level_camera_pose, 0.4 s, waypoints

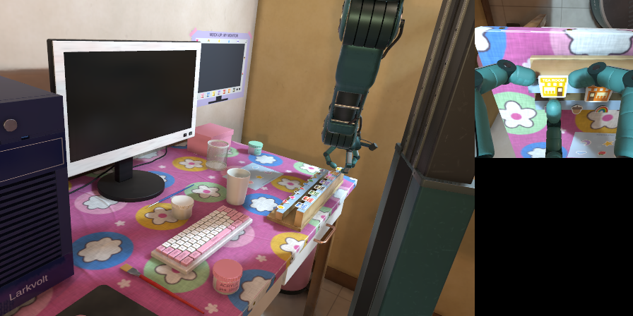R 444 487 1241, 0 100 0, -87 0 -49, 40, tips 0 -31 137, 23 13 136, -23 13 136. Base. Camera 548, 4 36 93, 99 -11 0
R611622560500600500413500451040t500500500i500500500m500500500 B500500500

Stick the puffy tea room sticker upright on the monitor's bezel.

R611616560500600500413500451039t500503500i502500501m499500501
